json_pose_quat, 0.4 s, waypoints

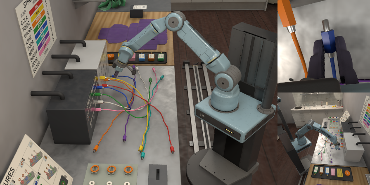R 376 -570 63, 30 -30 -91, -71 -70 1, 15. Base. Camera 1356 788 1128, -53 -62 -58, -74 67 -3
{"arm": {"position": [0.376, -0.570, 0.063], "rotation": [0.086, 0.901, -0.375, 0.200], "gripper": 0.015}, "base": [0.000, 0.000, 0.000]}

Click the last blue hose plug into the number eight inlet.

{"arm": {"position": [0.375, -0.583, 0.065], "rotation": [0.085, 0.902, -0.372, 0.200], "gripper": 0.000}}
